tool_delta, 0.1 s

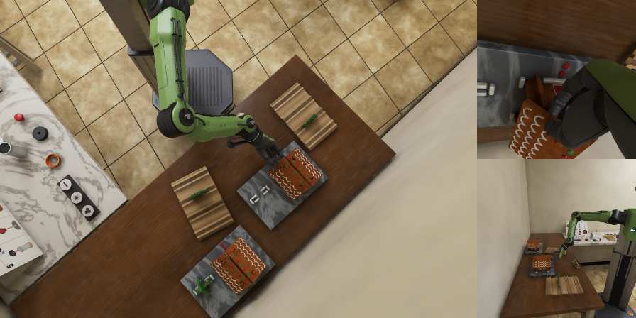R 144 1283 178, 54 18 -82, 34 85 41, 2, tips 19 44 122, 22 62 123, 5 59 120, -12 73 122. Base. Camera 1397, 0 99 16, 100 0 0

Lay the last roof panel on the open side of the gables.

R500501499500500500498t501519491i499490496m500492496r500500500 B500500500
